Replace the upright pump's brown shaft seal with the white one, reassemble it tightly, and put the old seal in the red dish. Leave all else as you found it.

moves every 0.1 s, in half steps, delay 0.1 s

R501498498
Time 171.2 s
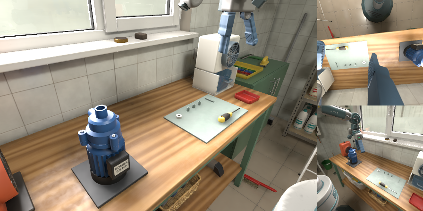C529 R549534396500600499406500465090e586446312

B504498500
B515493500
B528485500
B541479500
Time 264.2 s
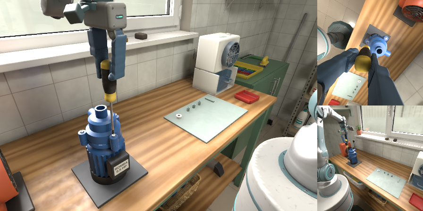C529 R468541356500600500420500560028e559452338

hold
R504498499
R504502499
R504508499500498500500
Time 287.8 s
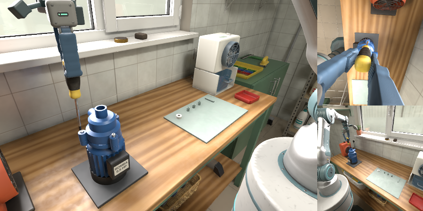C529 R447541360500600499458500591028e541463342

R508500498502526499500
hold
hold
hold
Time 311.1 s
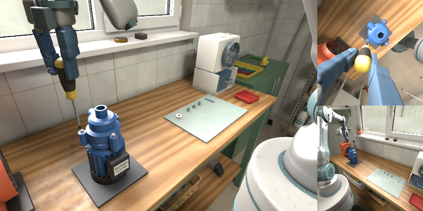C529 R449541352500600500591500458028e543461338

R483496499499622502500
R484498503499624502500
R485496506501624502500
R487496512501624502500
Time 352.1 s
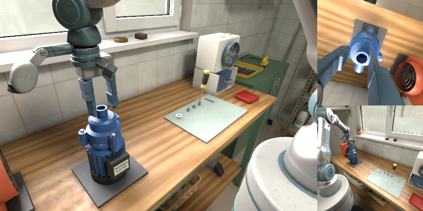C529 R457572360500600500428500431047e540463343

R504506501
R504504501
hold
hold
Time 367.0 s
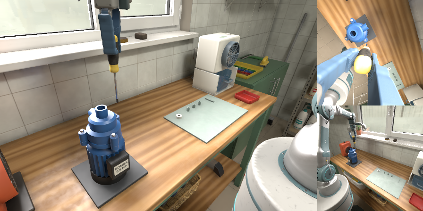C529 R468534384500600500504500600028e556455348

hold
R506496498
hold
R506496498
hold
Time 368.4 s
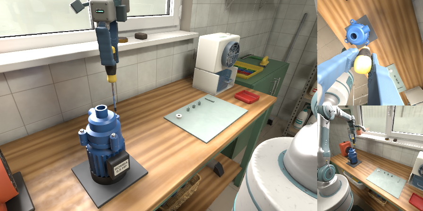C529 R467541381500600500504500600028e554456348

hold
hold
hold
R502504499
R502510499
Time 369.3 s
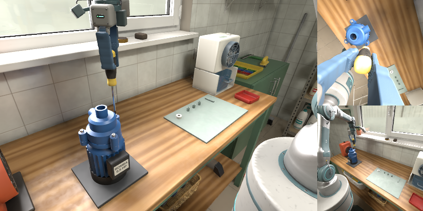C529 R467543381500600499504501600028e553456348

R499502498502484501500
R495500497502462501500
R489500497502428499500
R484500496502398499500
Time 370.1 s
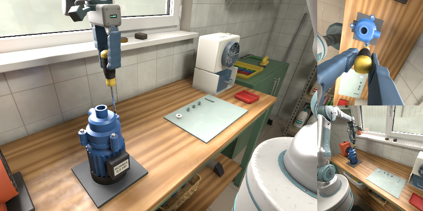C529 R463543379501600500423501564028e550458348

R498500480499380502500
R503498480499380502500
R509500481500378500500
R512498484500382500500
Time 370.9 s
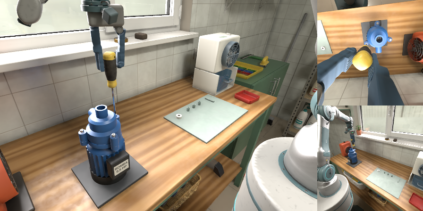C529 R462544375500600500405500468033e551457346

hold
R504496499500496500500
R504498499500480500500
R506498498500460500500
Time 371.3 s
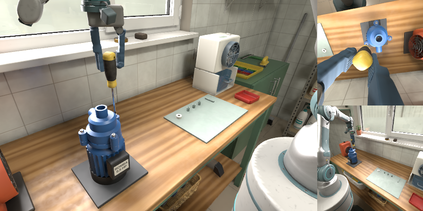C529 R462544375500600500405500468033e551457346

R508498493500448500500
R510498491500442500500
R513498488502422499500
R517498487502396499500
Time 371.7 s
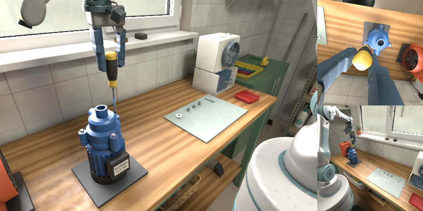C529 R463544374500600500425500434033e553456345

R522498489501380498500
R523498493499380498500
R499496502500536500500
hold
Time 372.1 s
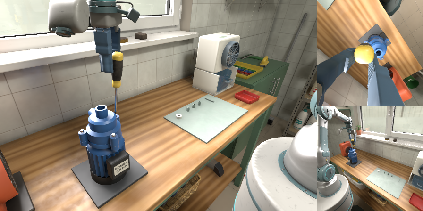C529 R466544372498600500487500401031e555454344

R490496503
hold
hold
R504490501502494499500
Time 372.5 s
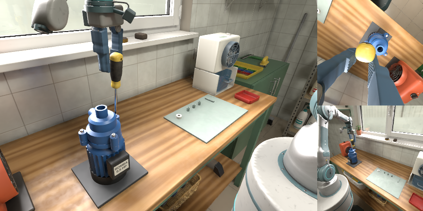C529 R464544373499600500452499412030e554455345

R503486503501492498500
R503486503501494498500
R502490499502504499500
R504492501500540500500
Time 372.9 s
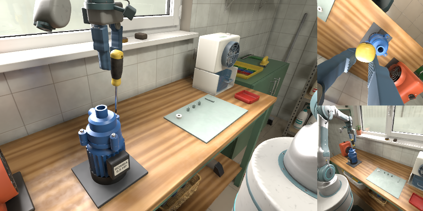C529 R465542373500600500456500410029e554455345

R509492502501578502500
R518492499501598502500
R529490492501600502500
R536490479501598502500
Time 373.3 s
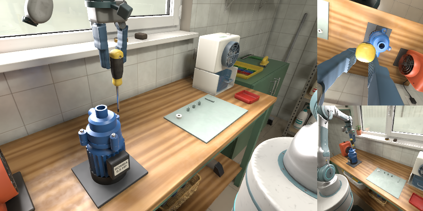C529 R466541374500600501420501439029e555455345

R537490468501598502500
R531492457501600502500
R521496450499600502500
R506500450499600502500
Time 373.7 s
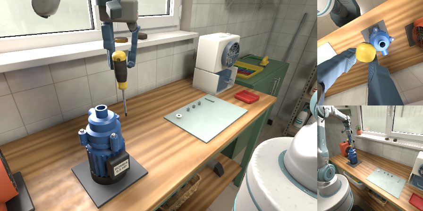C529 R473540367500600501401499516029e563451340

R495504454498600501500
R489506462498600501500
R487504470500600500500
R492502481501600502500
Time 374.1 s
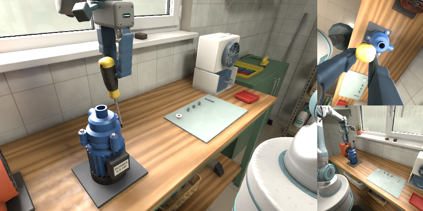C529 R471541359500600501430499572029e562451338

R499502490499594502500
R503502497499560502500
R504500499500522500500
hold
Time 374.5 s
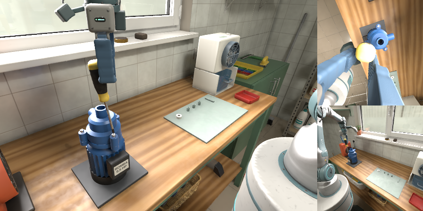C529 R470542357499600501486499599029e561451338

R503498497500500500500
R504498499500502500500
hold
hold
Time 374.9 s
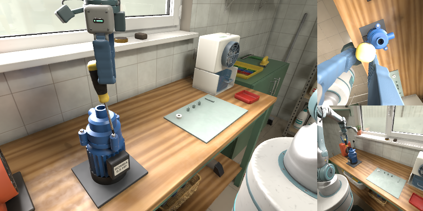C529 R470543356500600501487499599029e561451338

R504494499
R505492496
R507488496
R510486499
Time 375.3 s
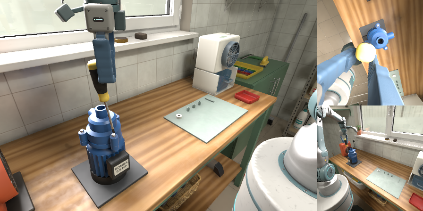C529 R470542356500600501487499599029e561451338

R518482503
R524480510
R532480516
R538480524
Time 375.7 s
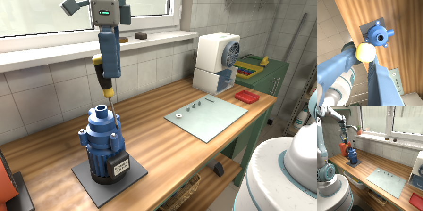C529 R474539358500600501487499599029e564450338

R545482533
R550486542501500502500
R554492549
R558496554
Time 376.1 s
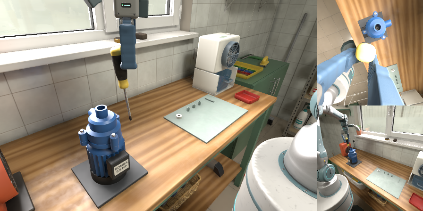C529 R483536365499600501487499599029e571448338

R557498560500498500500
R556502563501498502500
R553506568501498502500
R554510570
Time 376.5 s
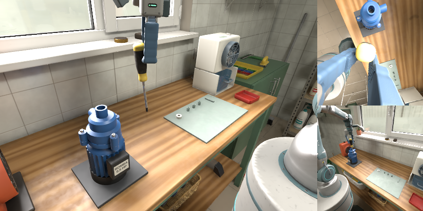C529 R494537378497600500486500599029e578446339

R553510572501498502500
R551512575
R551512575
R553514574502500501500
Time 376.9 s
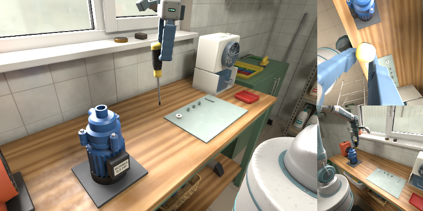C529 R505540396496600499485500599029e581446343

R551512573501498502500
R551512573501498502500
R551514575
R551516575502498501500
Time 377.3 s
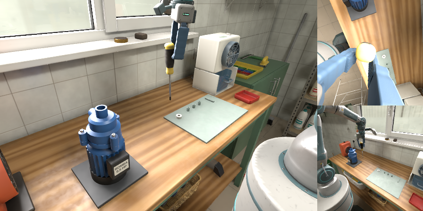C529 R514543409494600499484500599029e582446346

R549518573
R549520573501498502500
R549522573
R547522574501500502500
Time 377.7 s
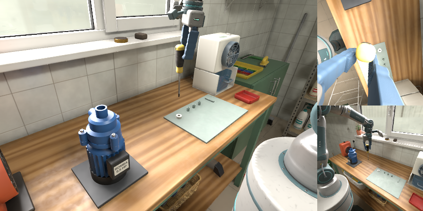C529 R524548425493600499482500598029e582448353

R546522572502500501500
R546524572502498501500
R547524574501498502500
R545524574501498502500
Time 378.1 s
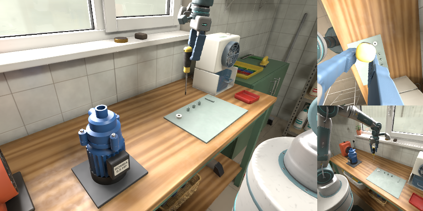C529 R533553441492600499481500598029e581451363

R545524574
R544524572502500501500
R546526570501500504500
R545526568
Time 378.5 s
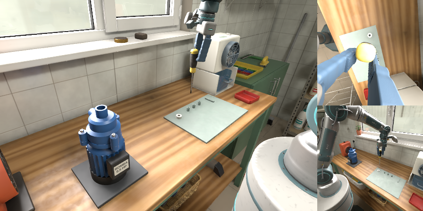C529 R542559457490599498481500598029e581455374

R545528566501498502500
R541530563
R538532560
R538534558502500501500
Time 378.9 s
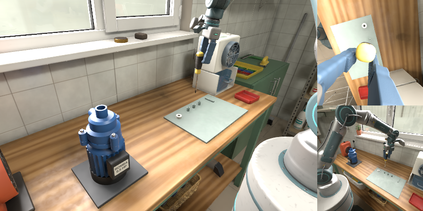C529 R552566472488599498479500598029e583464389

R536536552
R534536546
R530536539
R524534532500498500500
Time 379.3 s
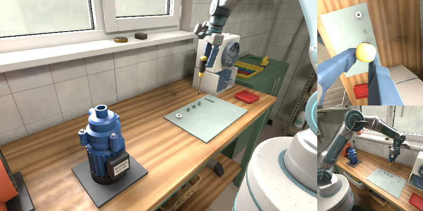C529 R558574482488599498479499598029e585469396

R520532525
R514528519
R510520512
R506516507
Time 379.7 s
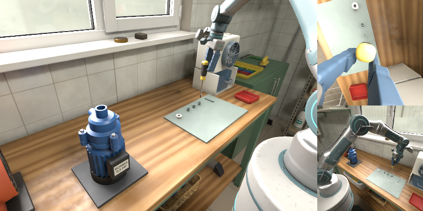C529 R562581487488599498478500598029e586476403

hold
hold
hold
hold
hold
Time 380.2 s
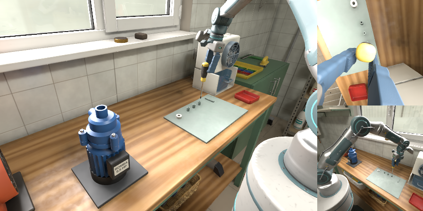C529 R563582488488599498478499598029e587477404

hold
R499498496
R497498497501500502500
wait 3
R499500498
R501502498
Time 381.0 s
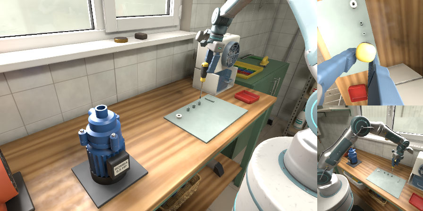C529 R562583488487599498478499598029e587477404

hold
hold
hold
R499500498
R499504498
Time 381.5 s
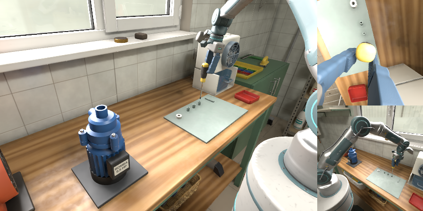C529 R563583488487599498478499598029e587477404

R499508498
R499508496
R499508496
R499508496
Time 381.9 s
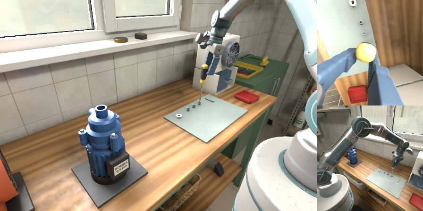C529 R563585488487599498478499598029e587478405

R499510498
R499508498
R499508498
R499496498
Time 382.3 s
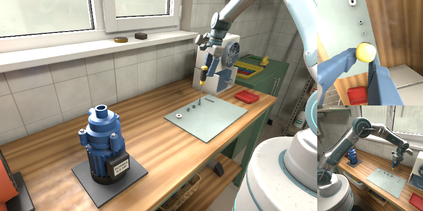C529 R563587488487599498478499598029e586478406

hold
hold
hold
hold
hold
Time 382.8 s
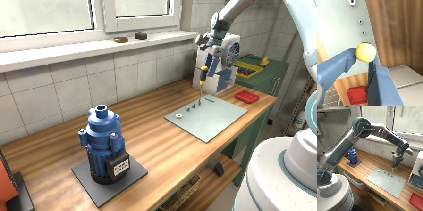C529 R562587488487599498478499598029e586478406

hold
R500494500
R500496500
R500502500
R499506498
R499508498
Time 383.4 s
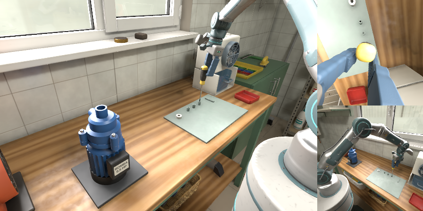C529 R563588489487599498478499598029e586479406

R499508496
R499508496
R499508498
R499508498
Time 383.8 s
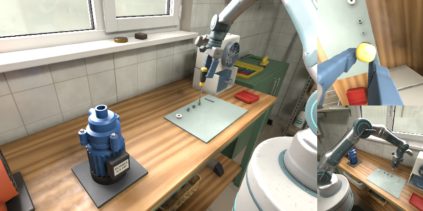C529 R562590489487599498478499598029e586480407

R499508498
R499508496
R499506496
R499502498
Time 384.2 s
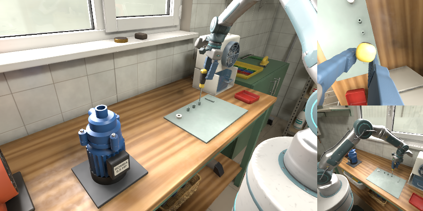C529 R562592489487599498478499598029e586481408

hold
hold
hold
R501498496500500500524
hold
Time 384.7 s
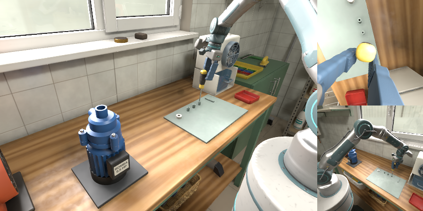C529 R562593489487599498478499598029e586481408

hold
R499498498
hold
hold
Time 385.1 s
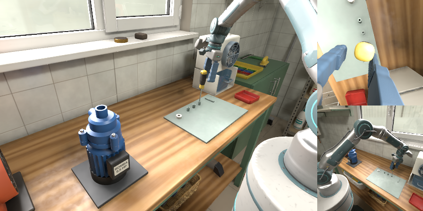C529 R562593489487599498478499598053e586481408

hold
hold
hold
R499494498
R498488501
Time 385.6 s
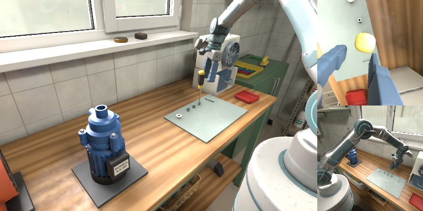C529 R562593489487599498478499598053e586481408

R499472502
R499454502
R498436501502494499500
R495428497501486498500
